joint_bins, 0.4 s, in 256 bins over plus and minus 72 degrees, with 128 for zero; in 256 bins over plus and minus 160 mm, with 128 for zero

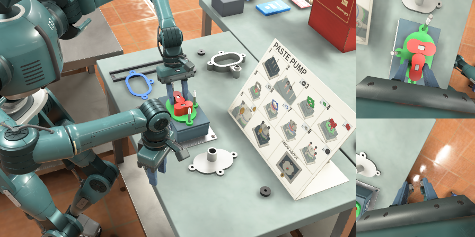R joints 96 29 -98 80 -84 87 -125, 537 -141 143, 0 0 -100, -7 -100 0, 37. L joints 100 60 -111 116 -94 59 10, 448 216 96, 21 -22 -95, -71 -70 0, 37. Torso joints 363. Base. Camera 879 -829 1044, -28 68 -68, 92 38 0

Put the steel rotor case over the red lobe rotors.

128 128 128 128 128 128 128 86 136 130 134 129 137 139 128 86 128 128 128 128
